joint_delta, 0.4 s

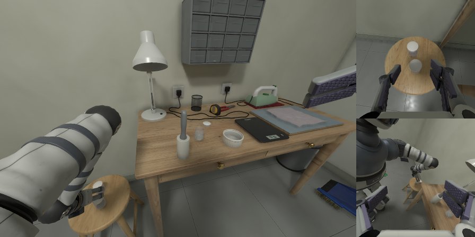R joints 151 58 79 107 -10 -68 95, 314 -69 1073, -28 86 -42, 82 44 36, 120. L joints 117 23 -33 124 -14 66 -137, 241 523 589, 40 45 -80, 75 -66 0, 70. Torso joints 366. Camera 152 42 1148, 78 40 -49, 46 -89 0

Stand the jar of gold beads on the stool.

R500500500500499501501500 L513495488519493509502500
